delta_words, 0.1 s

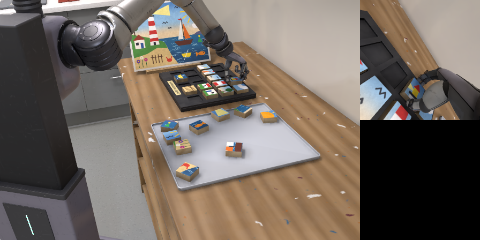R 175 570 1257, -6 99 -11, 96 9 28, 39, tips 12 13 105, 20 65 105, 5 65 106, -8 36 47. Base. Camera 610, -3 51 86, 100 5 0

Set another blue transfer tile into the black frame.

R down 5 tipaway 5 tipright 3 close 15t501513498i499493499m500494498r500499501
